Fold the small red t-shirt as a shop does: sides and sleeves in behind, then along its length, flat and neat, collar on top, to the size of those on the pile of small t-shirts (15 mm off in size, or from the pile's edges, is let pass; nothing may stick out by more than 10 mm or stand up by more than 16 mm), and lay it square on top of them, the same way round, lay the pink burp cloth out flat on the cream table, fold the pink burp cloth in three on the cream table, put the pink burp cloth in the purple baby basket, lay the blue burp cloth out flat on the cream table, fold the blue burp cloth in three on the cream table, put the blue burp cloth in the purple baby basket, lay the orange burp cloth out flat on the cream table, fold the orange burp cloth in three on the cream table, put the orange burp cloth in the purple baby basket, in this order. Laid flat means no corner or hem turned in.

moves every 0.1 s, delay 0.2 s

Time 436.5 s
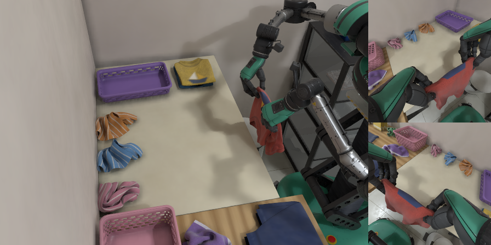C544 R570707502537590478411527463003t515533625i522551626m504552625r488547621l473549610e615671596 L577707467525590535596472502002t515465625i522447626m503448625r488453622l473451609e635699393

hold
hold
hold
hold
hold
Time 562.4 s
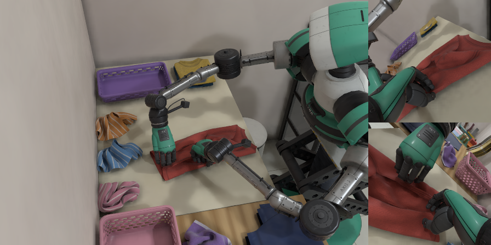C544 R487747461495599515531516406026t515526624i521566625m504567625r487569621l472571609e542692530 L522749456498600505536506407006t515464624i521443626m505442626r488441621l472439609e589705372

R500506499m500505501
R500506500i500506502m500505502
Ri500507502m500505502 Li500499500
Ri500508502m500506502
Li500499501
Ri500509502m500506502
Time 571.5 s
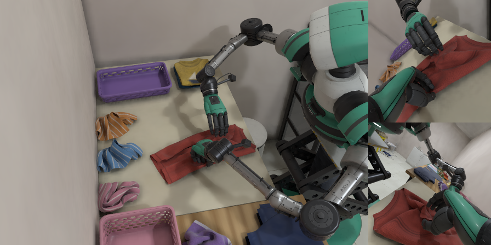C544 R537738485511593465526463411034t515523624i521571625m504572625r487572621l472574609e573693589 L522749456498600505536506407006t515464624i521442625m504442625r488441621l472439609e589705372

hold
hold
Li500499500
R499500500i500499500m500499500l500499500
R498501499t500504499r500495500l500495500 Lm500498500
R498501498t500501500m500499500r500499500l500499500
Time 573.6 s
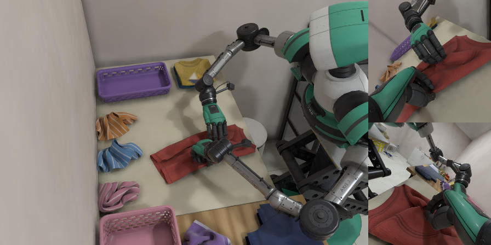C544 R537745480511593464526463411000t516545620i520559624m504559623r487559621l472561609e570696586 L522749456498600505536506407006t515464624i521443626m504442625r488441621l472439609e589705372

Rt501509497m500497500r500498500l500498500 Li500499500
Rl500498500
Rt501510496i500491497m500497499r500498500l500498500
Rt501510496i500490497m500496499r500498500l500498500 Lm499499501
hold
R500499500t501511496l500499500
R500496501i499490496m501496499r500499500l500499500 Li499499500
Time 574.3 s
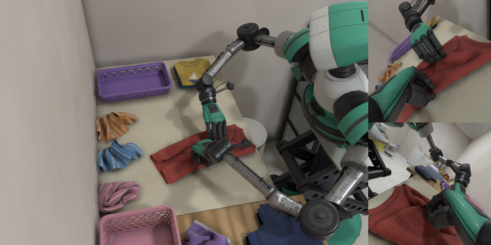C544 R536745481511593464526463411000t516546620i522558625m504556624r487555621l472557609e570696586 L522749456498600505536506407006t515464624i521443625m504443625r488441621l472439609e589705372

R500492502t501512495i499489496l500499500
R499491503499500500500m500495498r500498500l500498500 Lm500498501
R498493504498500500500m500495498
R498496507496500499500 Lm501498501
R498498510494500498500t501512495 Li501499501
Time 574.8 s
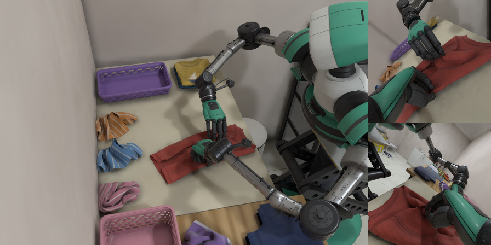C544 R536741482511592463527462411000t516546621i522558625m504556624r487553621l472555609e571695587 L522749456498600505536506407006t515464624i520442625m503443625r488441621l472439609e589705372

R497499511494500498500
R497499510495500499500i498488496 Lm500498500
R498499506497500499500
Li500499500
R500500500t502513494m500495498r500499500l500499500
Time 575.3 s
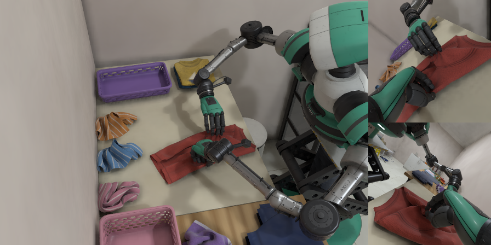C544 R535740487513589455525454415000t516547621i521558625m504555624r487553621l472554609e574695589 L522749456498600505536506407006t515464624i521442626m504442625r488441621l472439609e589705372

Lm500499501
hold
Ri500487495
R500501500
Lm499499501
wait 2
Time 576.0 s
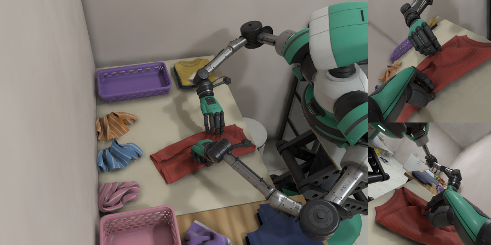C544 R535741487514588455525453415000t516546621i522558625m504554624r487552621l472553609e574695589 L522749456498600505536506407007t515464624i521442625m504442625r488441621l472439609e589705372

R500502500 Lm500499501
R501505501
R501507501
R500507501 Li499500500
R500506501
R500505501
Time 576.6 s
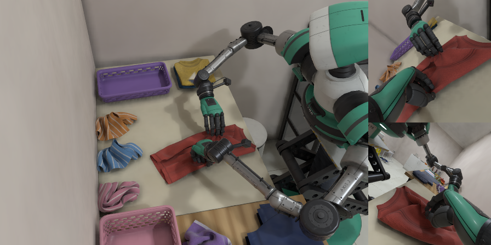C544 R535742487514588455525453415000t516546621i522558625m504554624r487552621l472553609e574696589 L522749456498600505536506407006t515464624i521442625m504442625r488441621l472439609e589705372

R500503501503500501500t500507497i498491497m501498499r500502500l500502500 Li501500500
R499500501506500502500t499496501i499497499m500502500r500505500l500505500 Li501500500
R499498502507500502500t499487503i499503500m500507501r500508500l502506499
R500498502507500502500i500501500m500505501l500506500
R500498502508500502500t500485502i500508500m500509501r500509500l500507500
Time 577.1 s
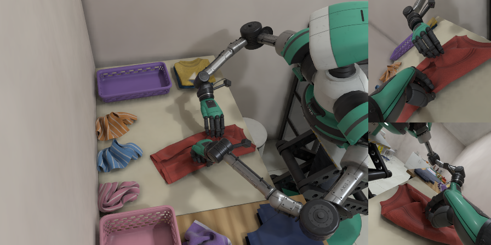C544 R535745488512590459526457414000t516546621i521558625m504555624r487554621l472555609e574696589 L522749456498600505536506407006t515464624i521443625m504443625r488441621l472439609e589705372

R500498502508500502500t500495501i500503500m500502500r500503500e496493499
R500498502507500502500t500493500i500507500m500506500r500507500l500508500
R499497503507500502500t500499500i500502500m500502500r500502500l500504500
R499497503507500502500t500493500i500507500m500507500r500507500l500508500 Lm501499500
R499496502506500502500t500498500i500502500m500502500r500502500l500502500
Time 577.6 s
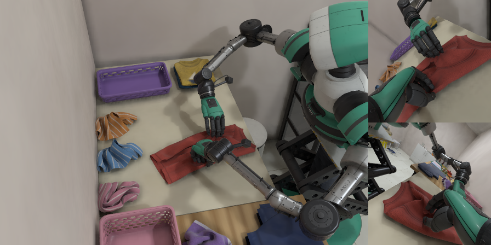C544 R535744489509595471527470409019t515530625i521564625m504563625r487563621l472565609e573693589 L522749456498600505536506407006t515464624i521443625m504443625r488441621l472439609e589705372

R499488503502500501500t500495500i500505500m500505500r500506500l500505500 Li500499500
R498480506497501499500t500498500i500501500m500502500r500502500l500501500
R495475512493503498500t500495500i500504500m500505500r500505500l500505500
R492476518491505498500t500498500i500502500m500502500r500502500l500502500 Lm499499501
R490479522491505498500t500496500i500504500m500503500r500503500l500504500
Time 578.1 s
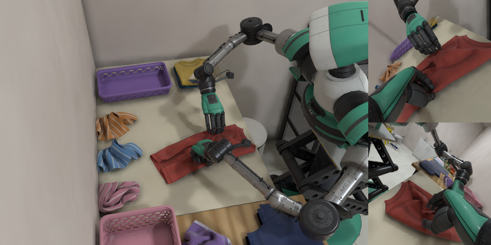C544 R534739492507597477527476407031t515524624i521570625m504570625r487571621l472573609e573691590 L522749456498600505536506407006t515464624i521442625m505442625r488441621l472439609e589705372

R490485522493505498500r500502500 Lt500501500
R493492514496503499500 Li500500501
R497497505
hold
Lt500499500
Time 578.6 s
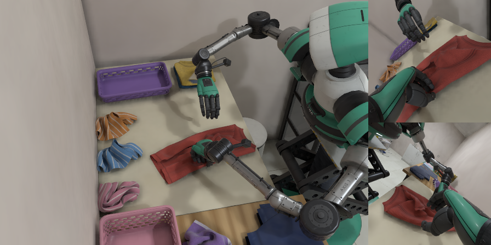C544 R529729501507593464519463409039t515520624i521574625m504574625r487575621l472577609e580687595 L522749456498600505536506407007t515464624i521442625m504443625r488441621l472439609e589705372

hold
Rt515506500i501511500m500505501r500501500 Li500499500
Rt541527492i502532497m500526503r499513502l499504500
Rt551548477i504554483m500549497r498537498l495515497
Rt536562461i504551477m500563482r496555486l491528490 Li500499500
Rt500561456i503535476m501547479r496552476l490536481
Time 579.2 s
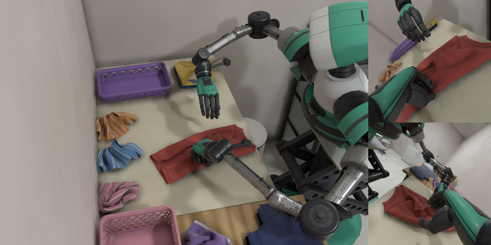C544 R529729501507593464519463409043t533527624i522588626m504583628r487578622l472578609e580687595 L522749456498600505536506407006t515464624i521443626m504442625r488441621l472439609e589705372

Rt487540470m501528481r498532479l493529481
Rt486520485i501506493m501512489 Li500499500
Rt494505497i501503497m500506494r500505495l499506493
R501501499t497501501
R507506493499499499500t498500501l500502498
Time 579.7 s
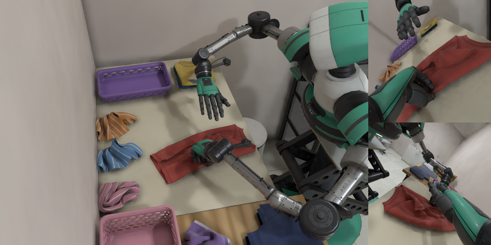C544 R529729501507593464519463409029t559603574i526642598m505651605r483643600l461620588e580687595 L522749456498600505536506407006t515464624i521443625m504442625r488441621l472439609e589705372

R513512487499498499500 Lm500498501
R516517484499497500500
R517520483498496500500
R516524484498496499500l500500499
R514526486498496499500l500499500e494508495
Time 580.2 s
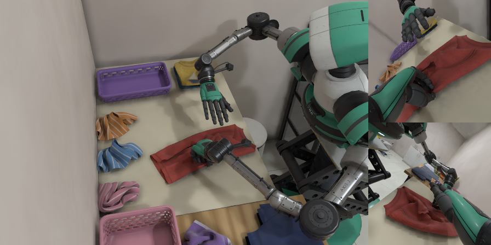C544 R534734496509592463521462410030t555604575i527644597m504654602r483645597l460623585e580688594 L522749456498600505536506407007t515464624i521442625m504442625r488441621l472439609e589705372

R511528490498496500500e494508495
R507528494498496500500
R503529497 Lm500499501
R500528499
R500526500
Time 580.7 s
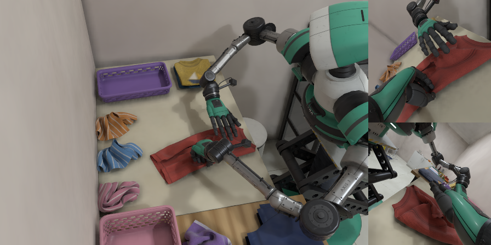C544 R541748490513591460527458413030t555604575i527644597m504654602r483645597l461622585e577694591 L522749456498600505536506407007t515464624i521442625m504442625r488441621l472439609e589705372

R500522500
R500514500
hold
Li500500501
hold
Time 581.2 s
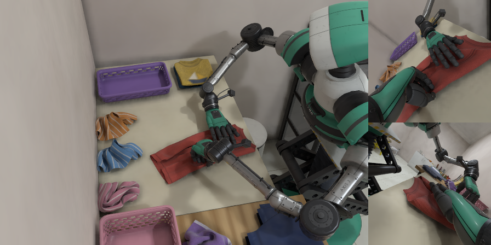C544 R541760489513591460528458414030t555604575i527644597m504654602r483645597l461622585e576699589 L522749456498600505536506407006t515464624i521442625m504442625r488441621l472439609e589705372

hold
hold
Li501499500
R499499500
Li500499499m500498500
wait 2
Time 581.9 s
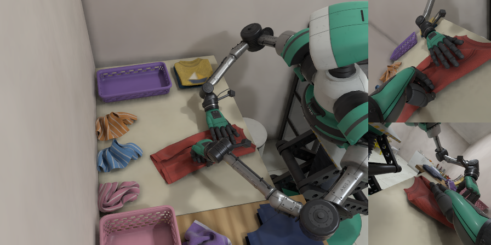C544 R541760490513591460528458414030t555604575i527644597m504654602r483645597l461622585e576699589 L522749456498600505536506407006t515464624i521443626m504442626r488441621l472439609e589705372

Lm500499501
R500501500
R500502500 Li500500501
R500503500
R500503500
R500503500
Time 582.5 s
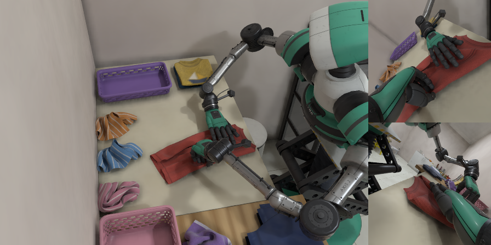C544 R541760490513591460528458414030t555604575i527644597m504654602r483645597l461622585e575699589 L522749456498600505536506407007t515464624i521442625m504442625r488441621l472439609e589705372

hold
hold
hold
R500501500
R500502500 Li500499500
R500502500
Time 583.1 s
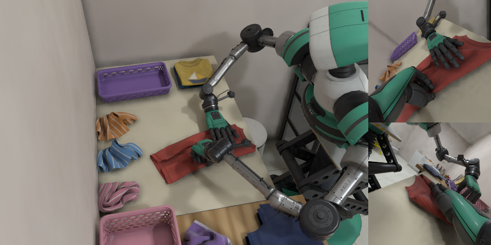C544 R541761490513591460528458414030t555604575i527644597m504654602r483645597l461622585e575699589 L522749456498600505536506407006t515464624i521443626m504442625r488441621l472439609e589705372

hold
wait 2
R500501500
R500502500
R500502500
hold
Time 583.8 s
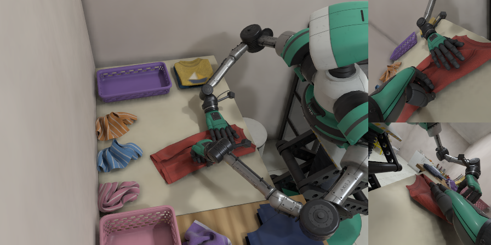C544 R541762490513591460528458414030t555604575i527644597m504654602r483645597l461622585e575700589 L522749456498600505536506407006t515464624i521443625m504442625r488441621l472439609e589705372

hold
hold
R500502500
R500503500 Lm500500501
hold
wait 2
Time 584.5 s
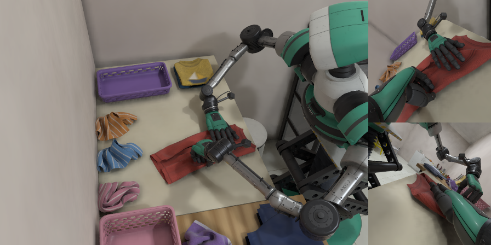C544 R541763490513591460528458414030t555604575i527644597m504654602r483645597l461622585e575700588 L522749456498600505536506407006t515464624i521443625m504442625r488441621l472439609e589705372

R500501500
R500503500
Lm499499500
hold
hold
R500502500 Lm500499501
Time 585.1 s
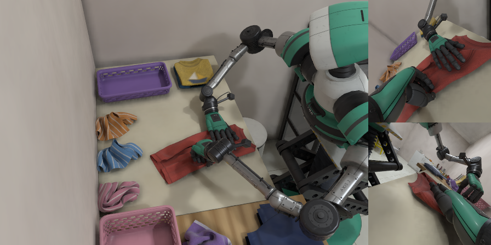C544 R541764490513591460528458414030t555604575i527644597m504654602r483645597l461622585e575701588 L522749456498600505536506407006t515464624i521443625m503443625r488441621l472439609e589705372

R500504500
Rm500499500
R499502500500500500500
Rt501500500r500499501
Ri499499501 Lm501499500
Rr500498501
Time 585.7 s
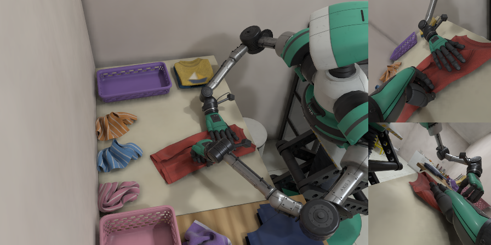C544 R541765489513590459527457414030t555604575i527644596m504654601r482646597l461622585e575701588 L522749456498600505536506407006t515464624i521443625m504443625r488441621l472439609e589705372

Rm500498502
Rt501500499 Lm500499501
R500501501i500499501
R500499501t499500500m500499502
R500490500m500499503r500499502
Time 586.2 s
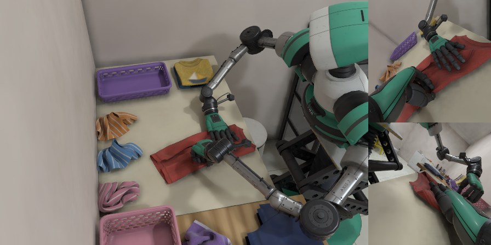C544 R541765489513590459528457414030t556604575i527644596m504653601r483645597l461622585e575701588 L522749456498600505536506407006t515464624i521443625m504442625r488441621l472439609e589705372

R499479500i500499501
R499475500m500499501r500500501e501487505
R499478501i500501500m500502498r500501499
R494481505501499500500m500502497
R489483510502499500500m500503496 Lm499499500
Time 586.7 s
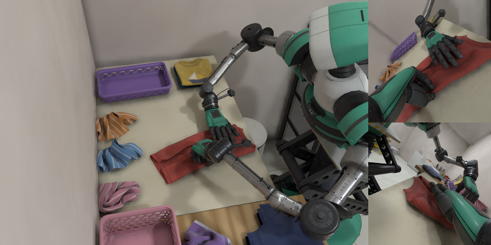C544 R541758490513591460528458414029t555604574i526643597m504652604r483644598l461622585e576698589 L522749456498600505536506407006t515464624i521443625m504443625r488441621l472439609e589705372

R481485516502499501500i500500499
R476488521i500501498
R472491525501499500500i500500499 Li501499500
R470493526502498500500 Lm500499501
R470496526i500499501
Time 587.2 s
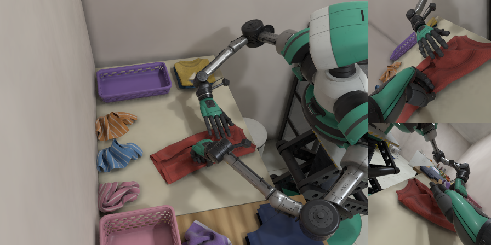C544 R533750496512592462529460413029t555604574i527644596m504652605r483645597l461622585e575695590 L522749456498600505536506407006t515464624i521442625m504442625r488441621l472439609e589705372

R473498523 Li500499501
R484499515501500500500
hold
hold
Lm500498501
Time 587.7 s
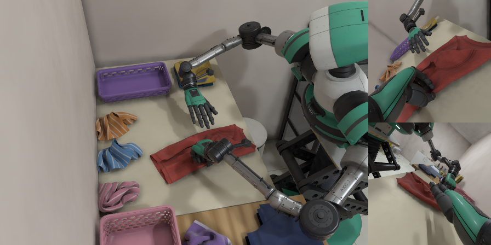C544 R519748508513592464531462413029t555604574i527643596m504652605r483645597l461622585e572695587 L522749456498600505536506407006t515464624i521443626m504443625r488441621l472439609e589705372

Li500499500
Lm501499501
R494501498500499500500
R486503494499498500500e486503488
R479506491499498500500 Li499499500
R477509491499497500500
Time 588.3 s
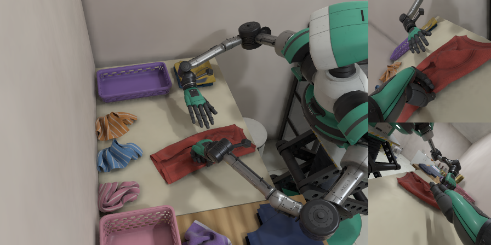C544 R519748508513593465531462413029t555604574i527643596m504652605r483645597l461622585e571696587 L522749456498600505536506407006t515464624i521442625m504442625r488441621l472439609e589705372

R480513492498497499500 Lm499499501
R485515494498497499500
R491518496499497500500
R496520498
R499521500 Li501499500m500498500
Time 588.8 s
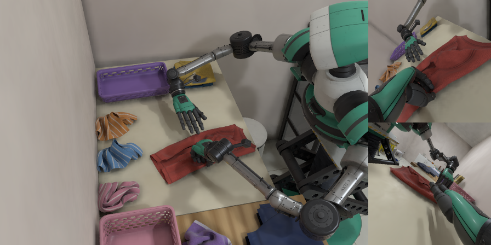C544 R508753504516591463535459416029t555604574i527643596m504652605r483645597l461622585e561701576 L522749456498600505536506407006t515464624i520442625m504443626r488441621l472439609e589705372

R500521500
R500517500 Li501499501
R500510500
hold
Lm500499501
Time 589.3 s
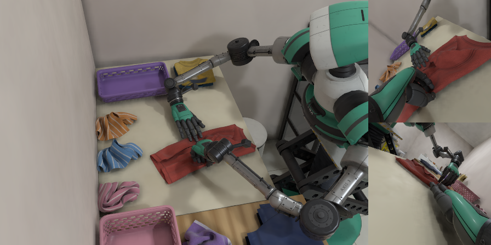C544 R507764503517591463537459417029t555604574i527643596m504652605r483645597l461622585e560706571 L522749456498600505536506407007t515464624i521442625m504442625r488441621l472439609e589705372

R500501500m500502497
hold
Rm500502496
Rm500502496
Rm500502495
Rm500502494
Rm500502495 Li500499500
Rm500499502
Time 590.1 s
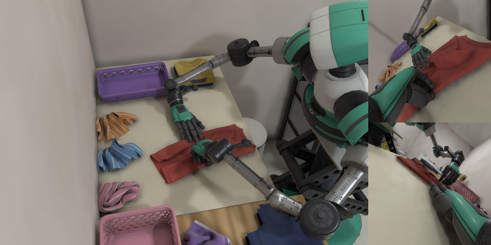C544 R507765503516591462537459417030t555604574i527643596m504655601r482645597l461622585e560706571 L522749456498600505536506407006t515464624i521442626m504442625r488441621l472439609e589705372

Rm500497505
Ri500500501m500497504r500499501
Rm500499502 Lm500499501
Li499500500
hold
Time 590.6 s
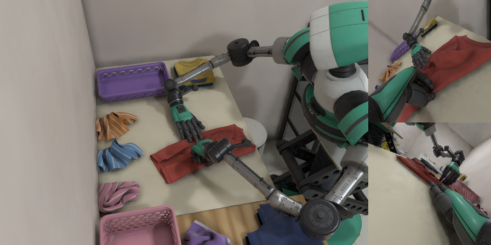C544 R507765503516591463537459417030t555604574i527644596m504653601r482645597l461622585e560706571 L522749456498600505536506407007t515464624i521442625m504442625r488441621l472439609e589705372

Ri500500499
R500497500 L500499500t500502500i500497500m500497501r500498500l500498500
R500488500i500499500e500492506 L500489500m500496501
R500477500501501500500 L500478499t500504500i501495500m500495501r500497500l500497500
R500469499503502501500 L500473497500499500500t500504500m500496500r500497500l500497500
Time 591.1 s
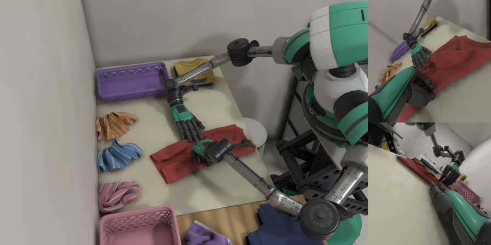C544 R507764503516591463537459417030t555604574i527644596m504654602r482645597l461622585e560706571 L522748456498600505536506407007t515464624i520442625m504442626r488441621l472439609e589705372

R499465497505502502500 L498474493501498500500m500498499
R497464494507503503500i500501500 L495475485501496500500t500505500i500496500m500496499r500495500l500495500
R494463492509505503500 L492478476501496500500t500503500i500498500m500498499r500497500l500497500
R491464490509505503500e495480501 L489481468501496501500t500506500i500494500m500494500r500494500l501494500e510489487
R490467488509505503500 L488486464501496501500t500503500i500497500m500498500r500497500l501497500e511490487
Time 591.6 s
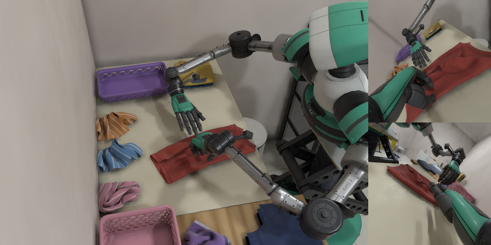C544 R507749502513594469535466413030t555604574i527643597m504653602r482644598l461622585e561698576 L521736453498600506539506408018t515469624i521436625m504436625r488436621l472434609e589701370

R490472487508504502500 L487490463501496500500t501506500i500494500m500494500r500494500l500494500e510493489
R492478489506503502500 L489495467501497500500
R495488494503502501500 L493498481
R498496499 Lm500499500
Lt500501500
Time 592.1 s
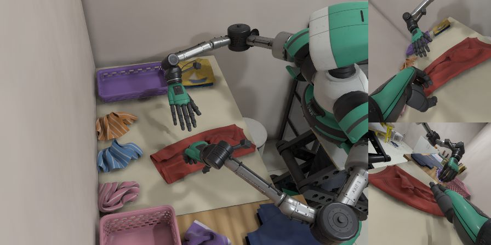C544 R502733497506598483529482406030t555604574i527644597m504653602r482644598l461622585e557690575 L515729435496600508545509411033t515477624i521429625m504429625r488429622l472427609e595697364

hold
Rt501500500i500499501
Rt514488507i499493508m500496504
Rt523462524i497485515m500484513r501493507l501499503
Rt509432541i495470523m500467520r503482516l504494508
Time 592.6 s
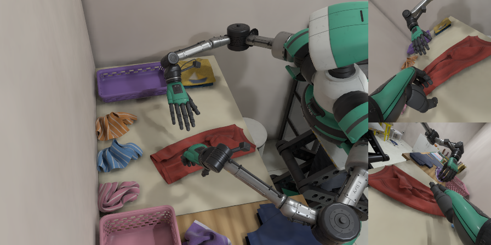C544 R501732497505598483528482406030t556604574i527644597m504653602r482644598l461622585e557690574 L515729434496600508545509411035t515478624i521428625m504428625r488428622l472426609e595697364

Rt471413543i496471519m500469516r504473519l508487513
Rt441419526m500471509r504472516l509486513
Rt453450508i499491504m500484504r502481509l506491507
Rt470476498m500491502r501490504l503496503
Rt490491498l502497502
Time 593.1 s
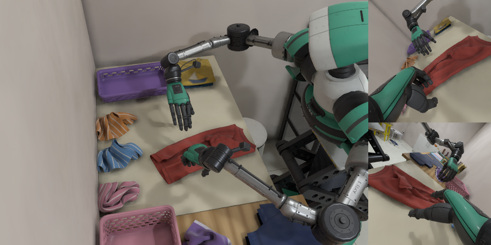C544 R501732497505598483528482406085t545512625i522610623m504616624r486617618l468611597e557690574 L515729434496600508545509411035t515478624i521428625m504428625r488428622l472426609e595697364

R499500499500501500500t495499500i500497501m500496500r500495500l501497502
R496499497501505500500t498501500i500497501
R493499496502510500500t499503501i500497501m500496500r500497500l500498501
R491499495502512500500t499503501i500496501m500499500r500497500
R490499495502512499500t500509502i500493501m500498500r500494500l500497501
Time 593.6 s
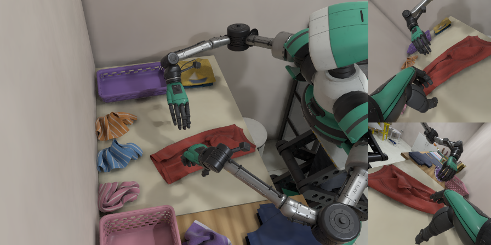C544 R500732496505599484525483405096t516489624i521604625m504604625r487604622l472602604e557690574 L515729434496600508545509411035t515478624i521428625m504428625r488428622l472426609e595697364

R490499494502512499500t500503500i500496500m500497500r500498500
R491499494502513500500t500503500i500497500m500495500r500495500l500498501
R491499493502514500500t500501499i500497499m500495500r500495500
R490499493502514500500t500504500i500496500m500492500l500497501
R490500493502514499500i500496500m500495500r500495500l500497501e498493499
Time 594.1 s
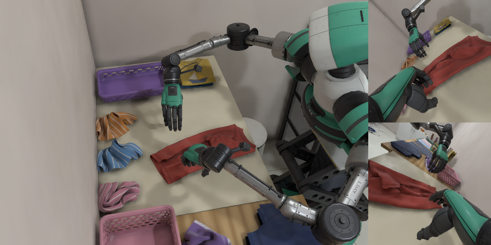C544 R495732493503599487503486401088t515496625i521597626m504600625r487599622l473595607e556689574 L515729434496600508545509411035t515478624i521428625m504428625r488428622l472426609e595697364

R490500493503515499500t500507500i500495500m500493500r500495500l500495502
R489499492503516500500t500504500r500495500
R489499491503516500500t500506500i500493500m500492500r500493500l499497500
R489499491502517500500t500509500m500495500r500495500
R490500491502517500500t500510500i500492500m500493500r500493500l500494500
